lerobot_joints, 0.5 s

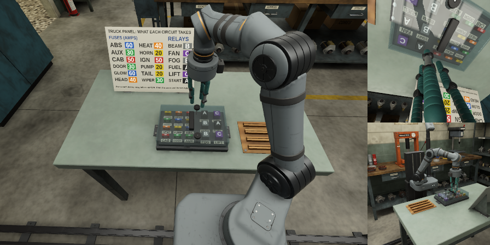R joints 35 -69 24 80 -27 90 123, 510 125 127, 0 0 -100, -90 43 0, 38. Torso joints 622. Base. Head 2 54. Camera 13 171 646, 59 2 -81, 3 -100 0
{"j1.pos": 35.1, "j2.pos": -69.0, "j3.pos": 24.5, "j4.pos": 79.7, "j5.pos": -26.8, "j6.pos": 90.2, "j7.pos": 122.9, "grip.pos": 29, "t1.pos": 621.6, "forward.pos": 0.0, "left.pos": 0.0, "turn_left.pos": 0.0, "pan.pos": 1.7, "tilt.pos": 53.7}

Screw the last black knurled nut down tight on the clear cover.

{"j1.pos": 37.4, "j2.pos": -65.0, "j3.pos": 16.0, "j4.pos": 80.8, "j5.pos": -31.1, "j6.pos": 100.2, "j7.pos": 112.3, "grip.pos": 55, "t1.pos": 621.5, "forward.pos": 0.0, "left.pos": -0.1, "turn_left.pos": 0.0, "pan.pos": 1.6, "tilt.pos": 53.7}
